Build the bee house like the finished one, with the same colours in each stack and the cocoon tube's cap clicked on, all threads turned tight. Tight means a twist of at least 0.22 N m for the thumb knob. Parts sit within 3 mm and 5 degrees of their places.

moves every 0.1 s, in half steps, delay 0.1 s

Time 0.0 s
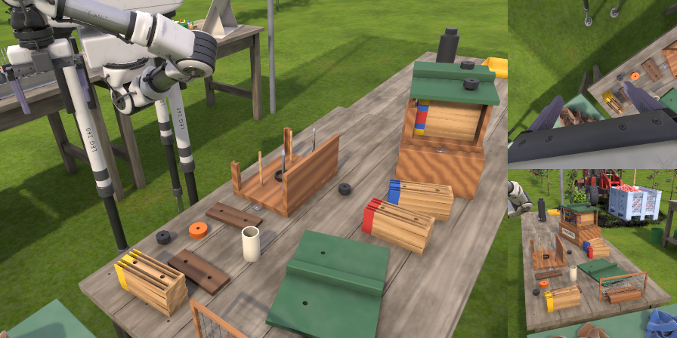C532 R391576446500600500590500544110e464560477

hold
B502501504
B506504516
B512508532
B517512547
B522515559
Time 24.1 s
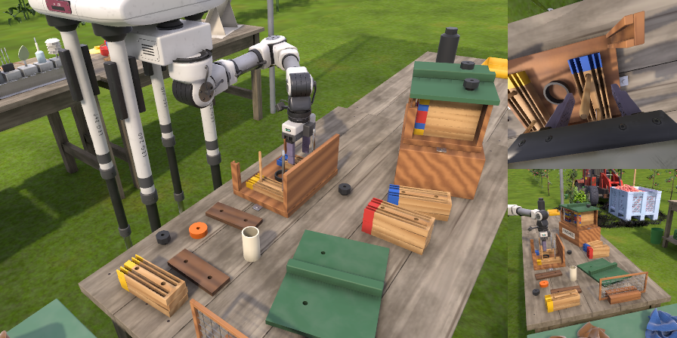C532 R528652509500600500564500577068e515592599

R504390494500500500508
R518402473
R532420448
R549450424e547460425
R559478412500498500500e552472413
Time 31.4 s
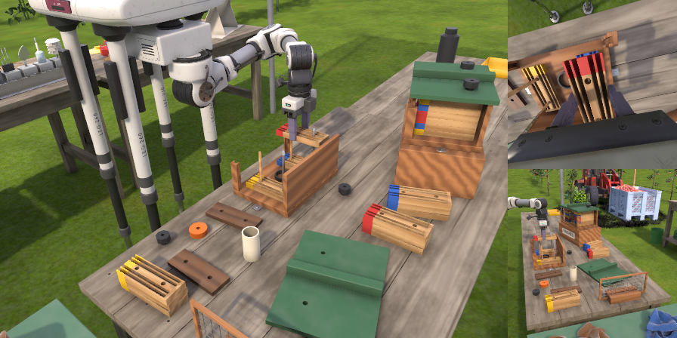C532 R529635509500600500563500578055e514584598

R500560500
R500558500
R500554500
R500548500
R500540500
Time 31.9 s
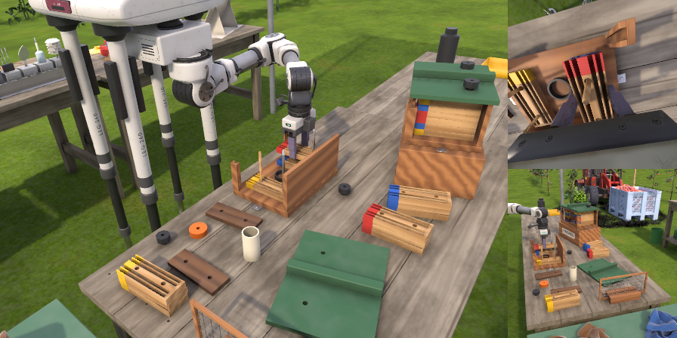C532 R528650509500600500563500577055e515591599

R500532500
R500518500
R500506500
R500500500
hold
R500500500500500500513
hold
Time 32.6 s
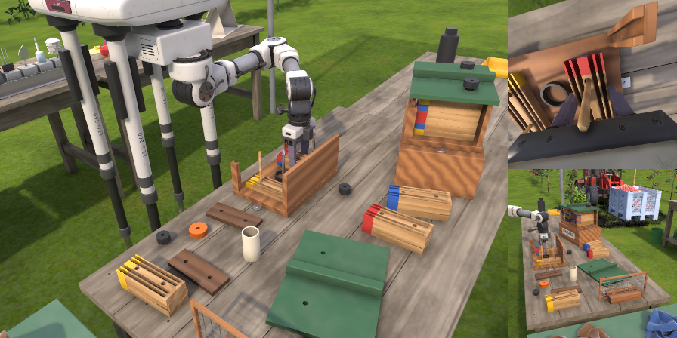C532 R528655509500600500563500577055e516594599

hold
hold
hold
hold
R500496500
R500472500
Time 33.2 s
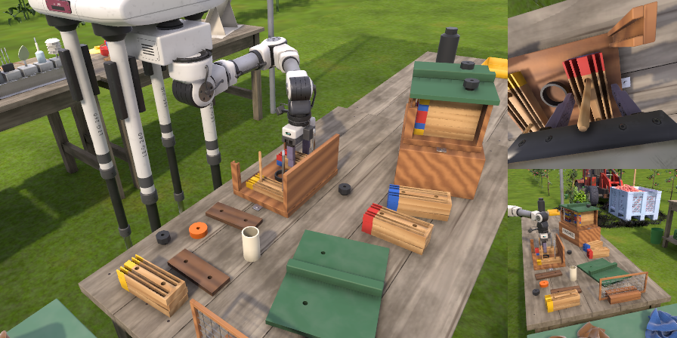C532 R528655509500600500563500577068e516594599

R500442500
R500412500
R502394499
R510390493
R522398482501496502508
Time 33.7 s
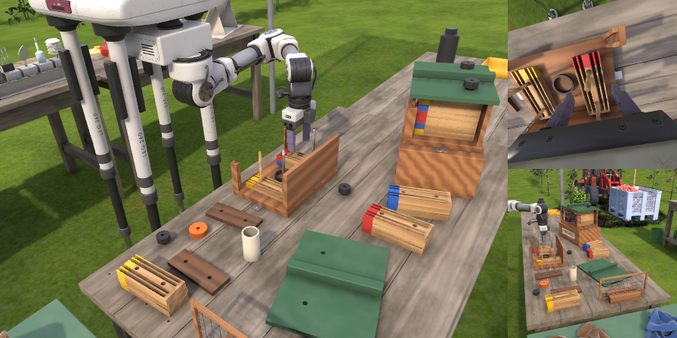C532 R529639509500600500563500578068e515587598

R552432460501492502500
R578470441500488500500
R592498429500486500500
R594510428500484500500e548490422
R595518430500484500500
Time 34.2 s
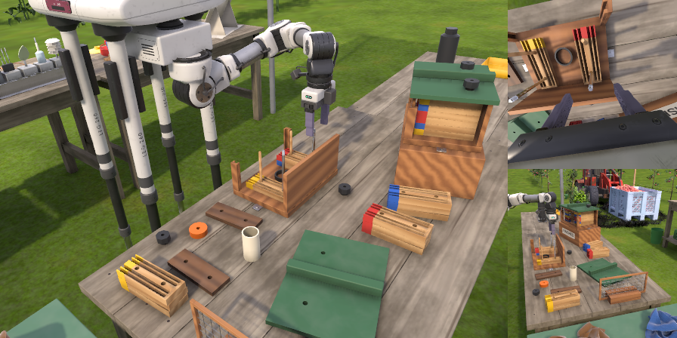C532 R543624498499600500557500582076e523579585

R595526430499484498500
R593534431499486498500
R591540432499486498500
R589542433499486498500
R589542433499484498500
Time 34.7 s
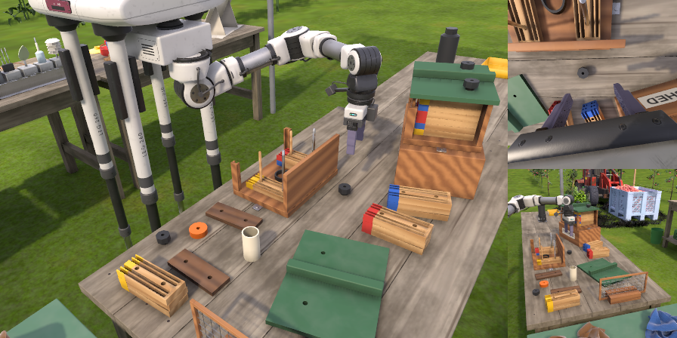C532 R566631481499600500546501589076e533581565

R589544433499484498500
R591544432499486498500
R589544433501486497500
R585542437501486497500
R566534449499490498500
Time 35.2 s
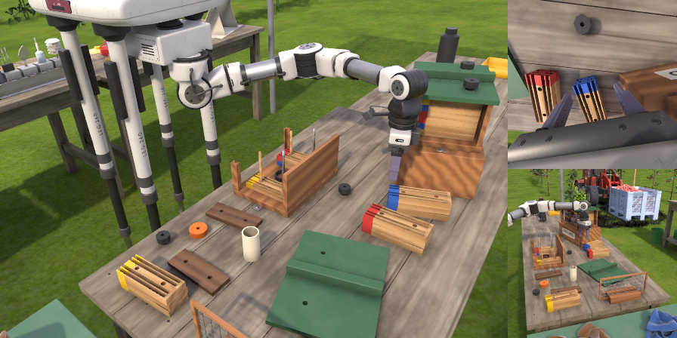C532 R586640465499600500535501594076e539588539

R547524465499492498500
R525512483
R511506495
hold
R500502500
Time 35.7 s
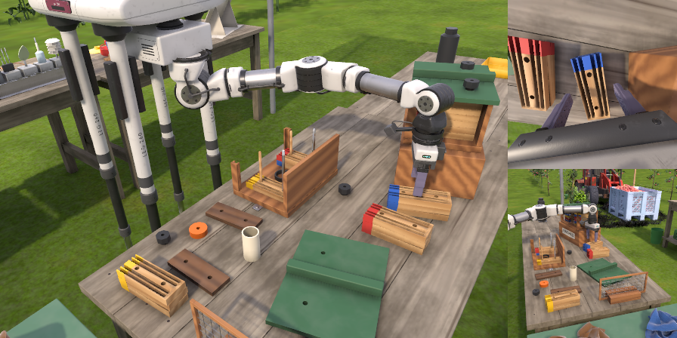C532 R598646456499600500528500596076e539591524

R500504500
R502520499500504500500
R502540499500508500500
R501548497
R502540499
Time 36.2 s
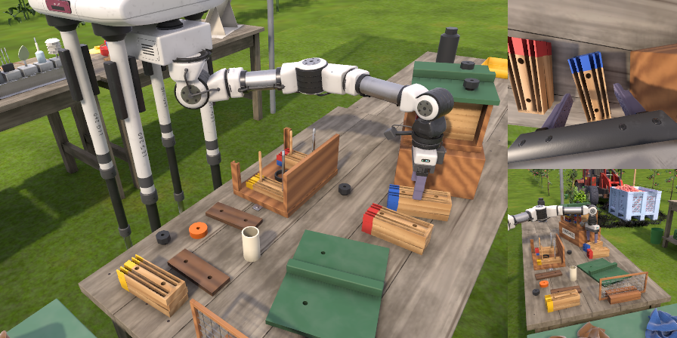C532 R599650456500600500531500595076e539593524

R500524500500502500500
hold
hold
R500500500500500500468
hold
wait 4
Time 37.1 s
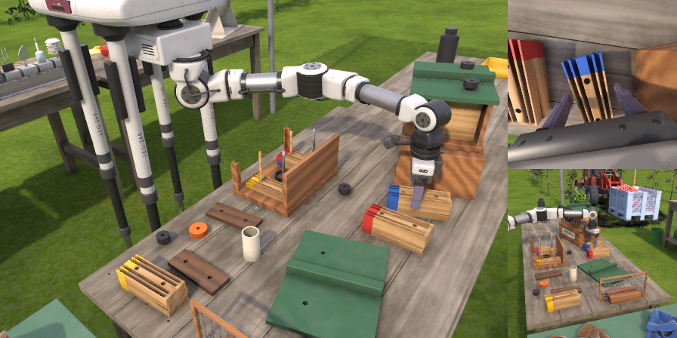C532 R599656456500600500533500595076e539596524

hold
hold
R500494500
R497474499
R487452502
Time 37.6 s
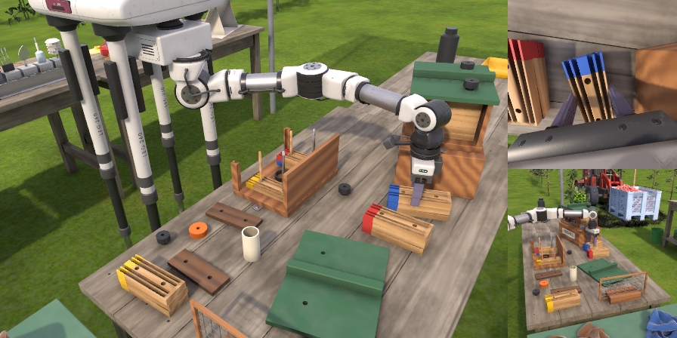C532 R599656456500600500532500595055e539596524

R459442512500504500500
R428444521500508500500
R408448526500510500500
R401452525500510500500
R401454525501512502500
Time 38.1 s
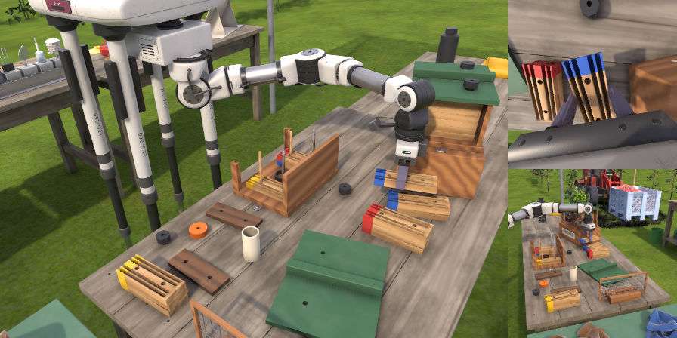C532 R586643459501600500537500593055e539588536

R401454525501512502500
R401454525501510502500
R399456526501510502500
R399458526501512502500
R398460524501512502500
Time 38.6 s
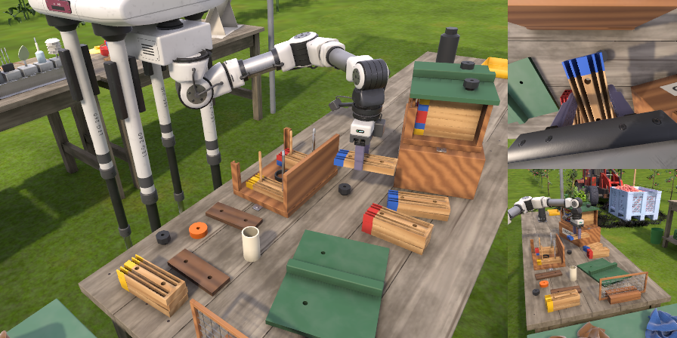C532 R564632465501600500544500590055e536580552

R398464524501512502500
R396468525501510502500
R395472528501510502500
R393474527501512502500
R393478527501512502500
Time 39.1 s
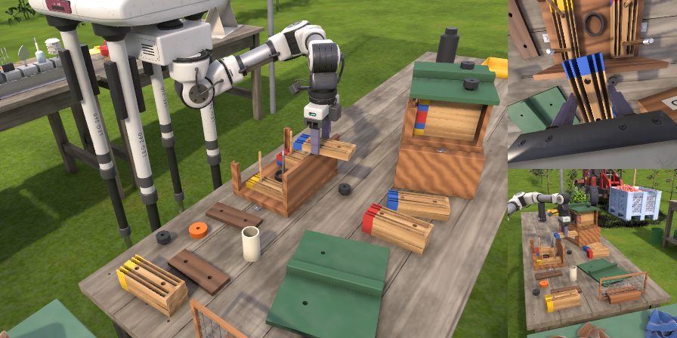C532 R538623471501600500553500585055e532574561

R395482526498512501500e486480521
R396486525498512501500
R403488524501510502500
R430502517501508502500
R462514508
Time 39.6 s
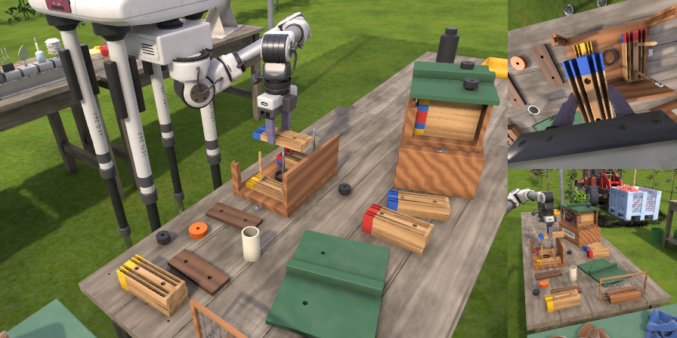C532 R509618478501600500562500579055e529569566

R486516503
hold
hold
R500498500
R500500500
R500506500500502500500
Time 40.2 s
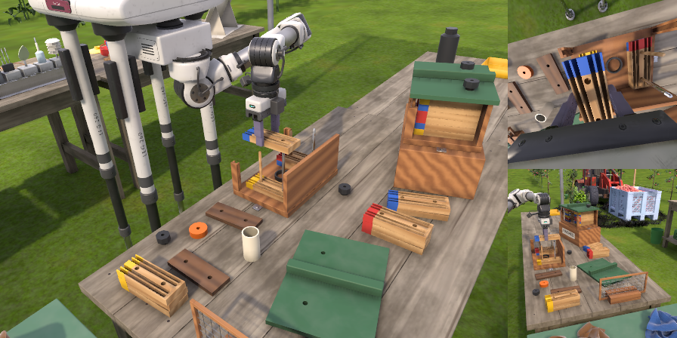C532 R504620480500600500563500577055e529570566

R500514500
R499520498
R499524498
R500532500
R501540502
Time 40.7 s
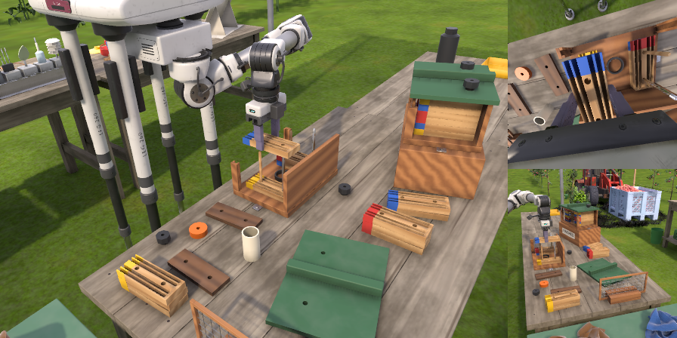C532 R504624479500600500564500577055e530572566

R500546500
R500550500
R500554500e505516502
R500558500
R500560500
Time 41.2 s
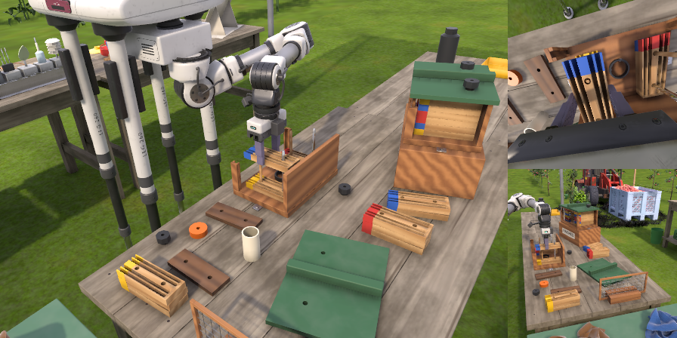C532 R504636479500600500564500577055e532577566

R500558500
R500554500
R500548500
R500540500
R500532500
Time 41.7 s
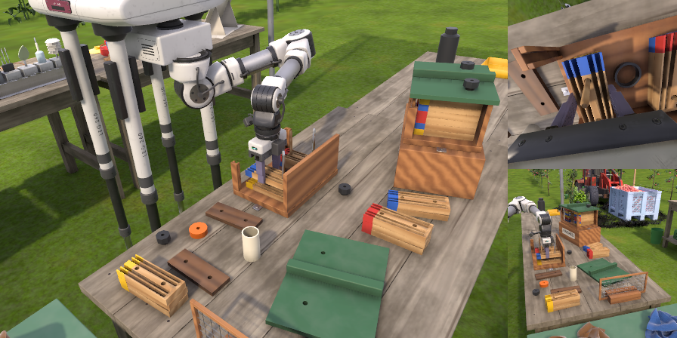C532 R504651480500600500564500577055e534582564

R500518500
hold
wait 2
R500500500500500500513
hold
hold
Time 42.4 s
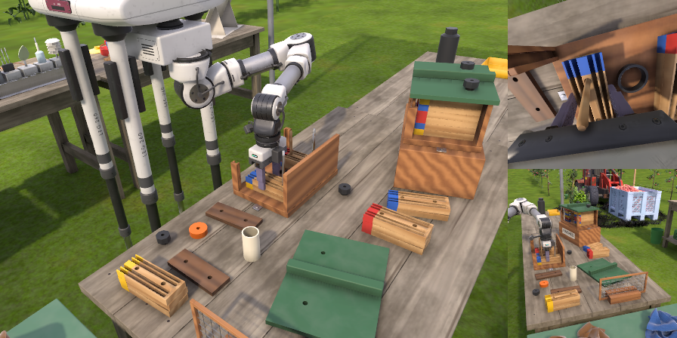C532 R504655479500600500564500577055e534584564

hold
hold
hold
R500486500
R500460500
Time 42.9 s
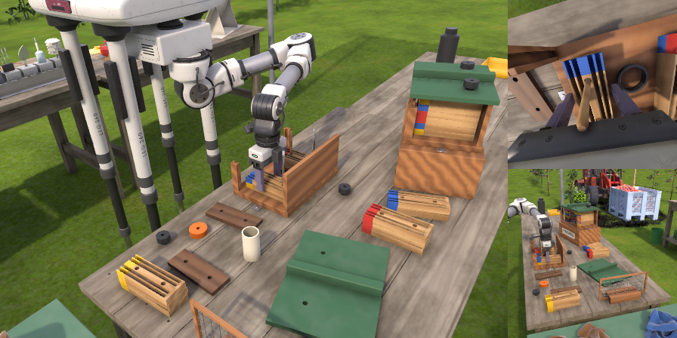C532 R504655479500600500564500577068e534584564

R500430500
R500406500
R496394497
R490392489
R473418469500498500508
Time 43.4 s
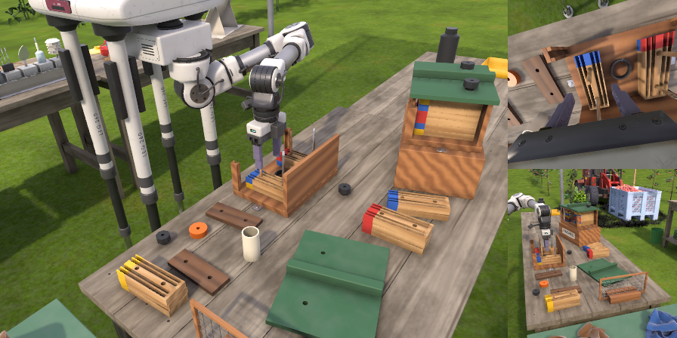C532 R504634479500600500564500577068e532576565

R452462441e516480416
R435500421501498502500e527504381
R429518413501498502500e521504368
R429522413500496500500
R428522415e500506372
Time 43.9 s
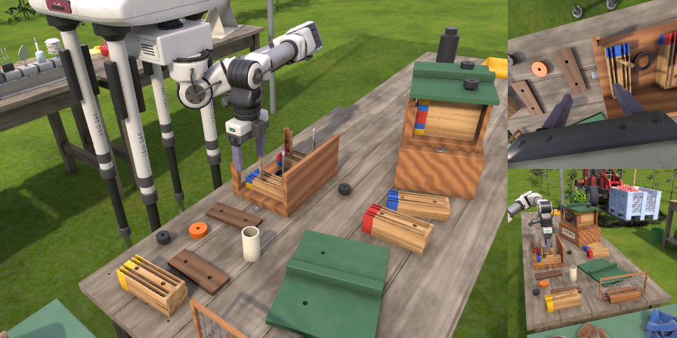C532 R490628462500600500563500578076e535572544

R429522413498498501500e497526369
R429522413498498501500e488526374
R429522413498496501500e474508381
R428522415
R430522414500496500500
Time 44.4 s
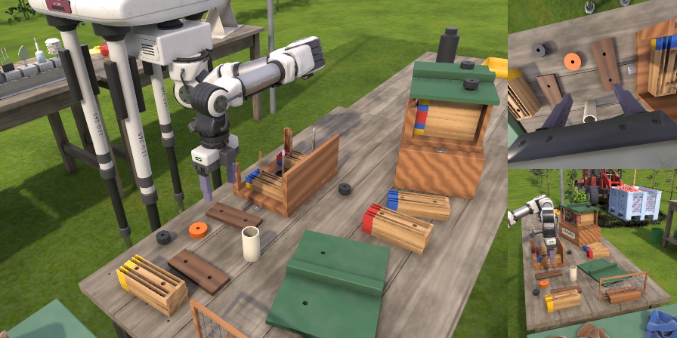C532 R472634440500600500560500580076e532574511

R430522414
R429520413498498501500
R429520413498498501500
R430522414498496501500
R430522414
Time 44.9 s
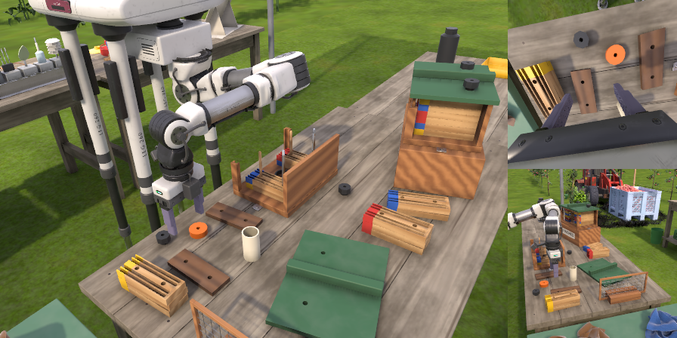C532 R454640418500600501558499581076e519576484

R430522414498498501500
R433522415498498501500
R443518426
R457514446497498499500
R475508468
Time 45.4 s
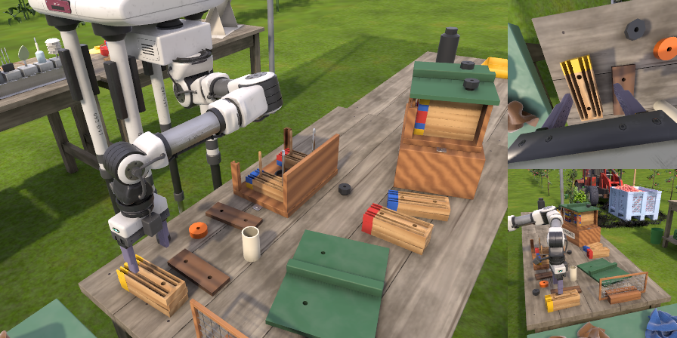C532 R437645398500600500557500582076e500581465

R491502487
hold
hold
hold
R502520499
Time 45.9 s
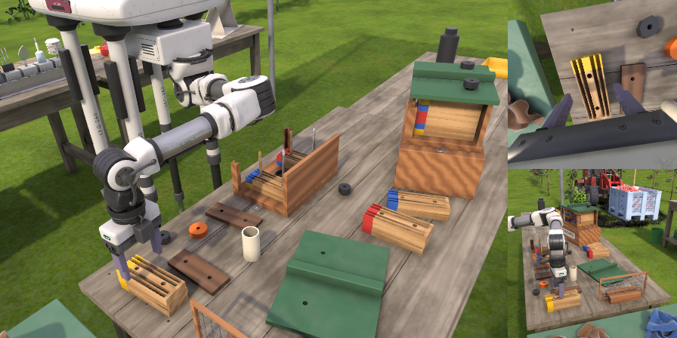C532 R435646395500600500556500583076e496582462

R502540499501502502500
R502550499
R502542499
R500524500
hold
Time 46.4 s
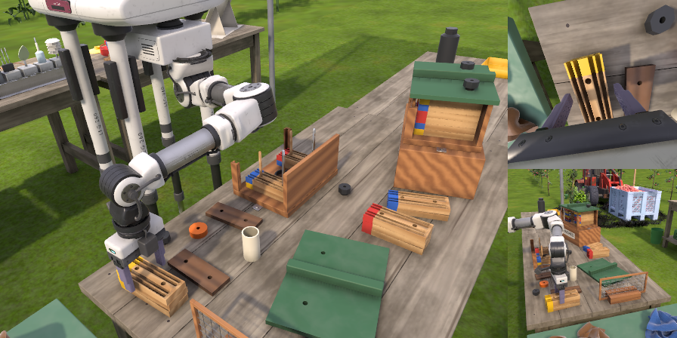C532 R435655395499600500557500582076e497587461

hold
R500500500500500500468
hold
hold
hold
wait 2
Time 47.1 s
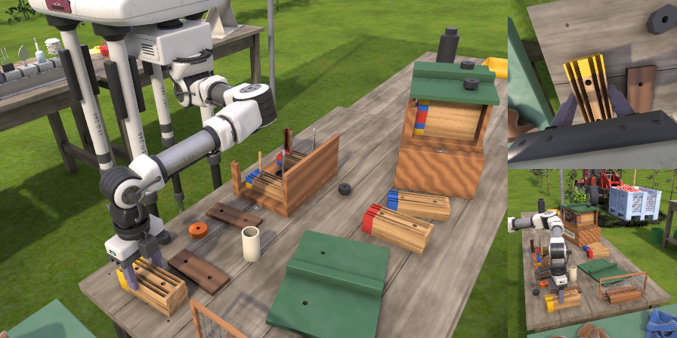C532 R435655395499600500557500582056e497587461

R500494500
R504472504
R512448514
R535444543500502500500
R558456571
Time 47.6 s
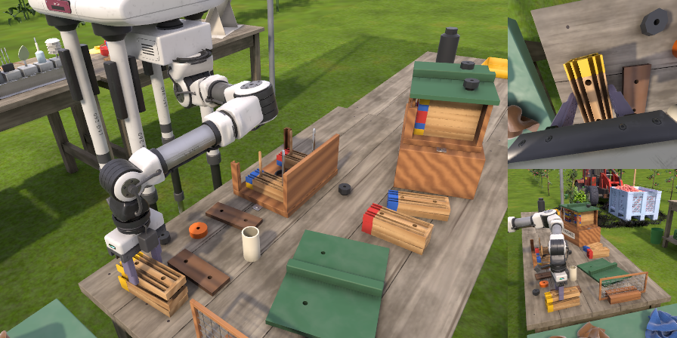C532 R436652396499600500557501582055e498585462

R575464586
R575466590502502499500
R575468592
R575468592502502499500
R575468592
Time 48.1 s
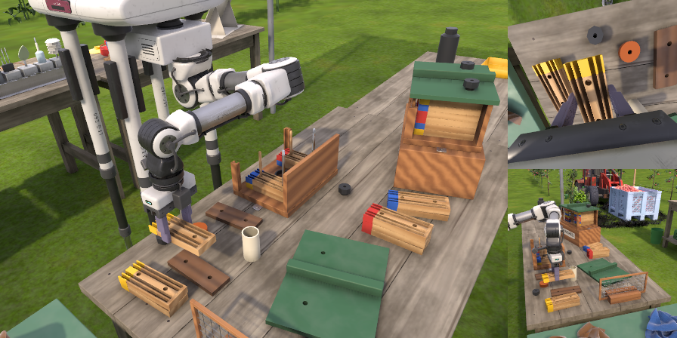C532 R453640416500600500558501581055e517577481

R575468590502502499500
R575468590
R575466590500502500500
R575466592500502500500
R575468592
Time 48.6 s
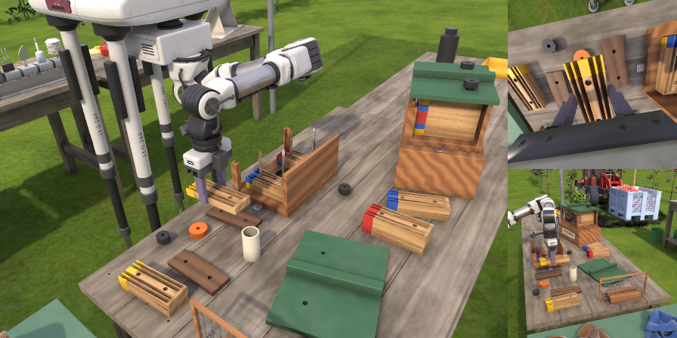C532 R472632439500600499559501581055e531573508

R573468591503502501500
R575468590
R575466590502504499500
R576468589e497510627
R580478587
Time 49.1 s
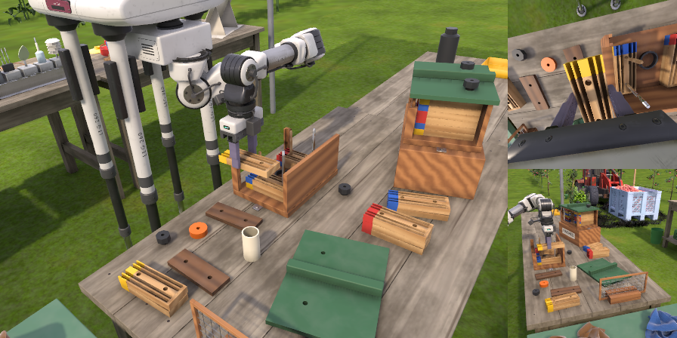C532 R491623462500600500561501579055e536575540

R585488585e484526620
R585494585500502500500e467508622
R582494586e458504617
R576492594502502499500e447496616
R571492596e440496608
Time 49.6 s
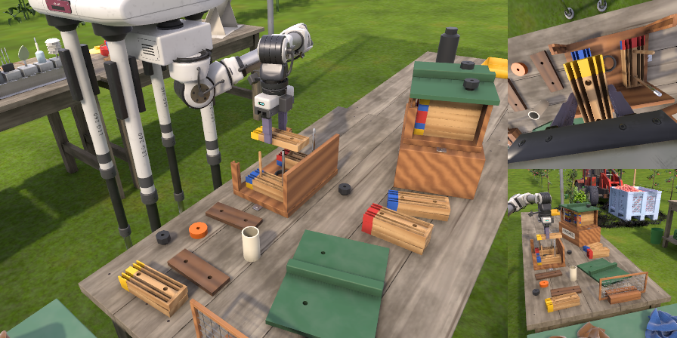C532 R511620484500600499562501578055e530578571

R566492599502502499500e429484603
R558492594500502500500e429488590
R541504569e450500561
R522516540
R510516515
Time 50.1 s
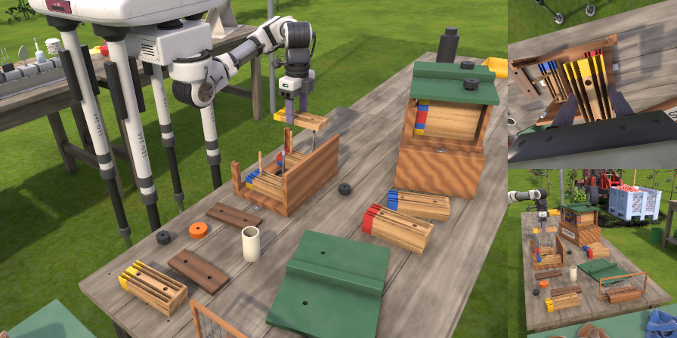C532 R527618507499600499563501578055e514578595

hold
hold
hold
hold
R498504501
R498512501500502500500
